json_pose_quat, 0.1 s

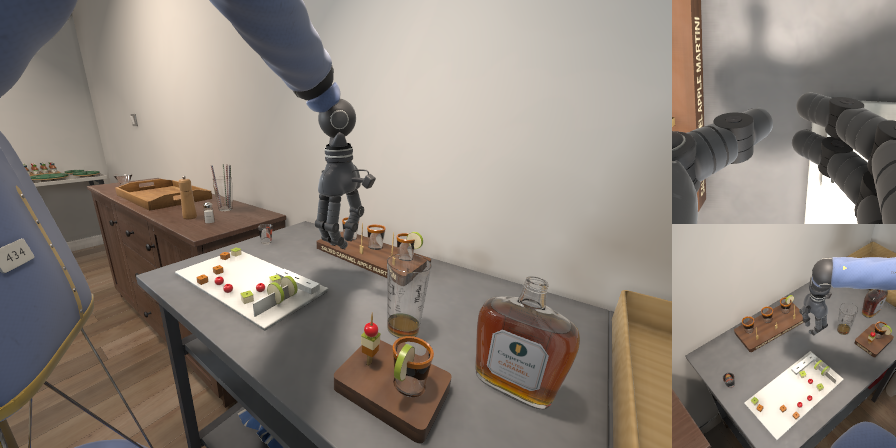R 767 -66 143, 8 4 -100, -86 -50 -9, 16, tips 0 -20 177, 15 18 178, -15 18 179. Base. Camera 529 -701 401, 31 90 -32, 95 -32 1
{"arm": {"position": [0.767, -0.066, 0.143], "rotation": [0.038, -0.865, 0.499, -0.025], "gripper": 0.016, "thumb": [0.000, -0.020, 0.177], "index": [0.015, 0.018, 0.178], "middle": [-0.015, 0.018, 0.179]}, "base": [0.000, 0.000, 0.000]}

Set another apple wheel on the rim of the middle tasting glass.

{"arm": {"position": [0.714, -0.076, 0.132], "rotation": [0.044, -0.869, 0.492, -0.026], "middle": [-0.015, 0.017, 0.178]}}
